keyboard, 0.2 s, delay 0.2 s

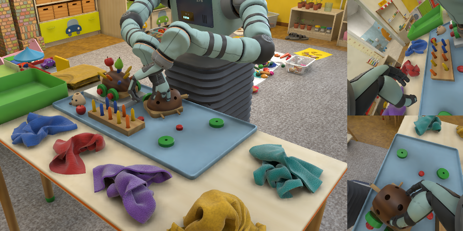R -41 526 1147, 0 75 66, 41 60 -69, 37, tips 13 4 104, 14 68 105, 5 38 53. L -90 441 933, 0 100 0, 99 0 16, 32, tips 13 -17 105, 20 -61 105, 5 -61 105. Base. Camera 609, 0 47 88, 100 1 0

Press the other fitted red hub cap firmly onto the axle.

R> d1 r3 s5 z2 index 0 1 0
